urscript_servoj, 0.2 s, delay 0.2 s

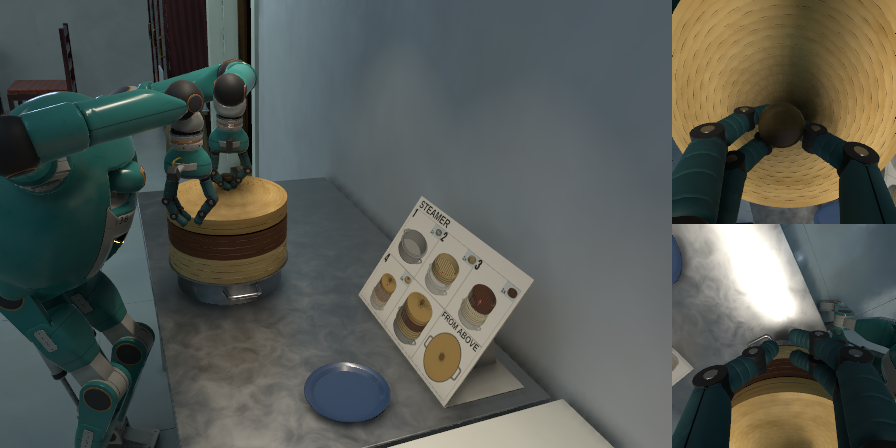R joints 133 93 -89 119 -64 94 54, 403 -281 295, 0 0 -100, -100 1 0, 9, tips 0 -14 145, 12 12 146, -12 13 147. L joints 129 33 -75 89 -67 101 100, 416 -31 276, -8 13 -99, 96 26 -4, 5, tips 0 14 144, 12 -16 147, -12 0 144. Torso joints 420. Base. Camera 730 -1276 764, -3 91 -42, 100 6 6
servoj([2.3133, 1.6258, -1.5453, 2.0722, -1.1202, 1.6414, 0.9419]) # right
rq_move(237) # right
set_thumb([0.000, -0.014, 0.145]) # right
set_index([0.012, 0.012, 0.146]) # right
set_middle([-0.012, 0.013, 0.147]) # right
servoj([2.2431, 0.5816, -1.3163, 1.5522, -1.1670, 1.7585, 1.7441]) # left
rq_move(246) # left
set_thumb([0.000, 0.014, 0.144]) # left
set_index([0.012, -0.016, 0.147]) # left
set_middle([-0.012, 0.000, 0.144]) # left
set_torso([0.420])
set_base([0.000, 0.000, 0.0000])

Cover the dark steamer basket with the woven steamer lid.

rq_move(229) # right
set_thumb([0.000, -0.018, 0.145]) # right
set_index([0.012, 0.017, 0.147]) # right
set_middle([-0.012, 0.017, 0.147]) # right
servoj([2.2337, 0.5812, -1.3214, 1.5605, -1.1756, 1.7492, 1.7471]) # left
rq_move(255) # left
set_thumb([0.000, -0.001, 0.137]) # left
set_index([0.012, 0.008, 0.133]) # left
set_middle([-0.012, 0.002, 0.144]) # left
set_base([0.000, 0.000, 0.0001])
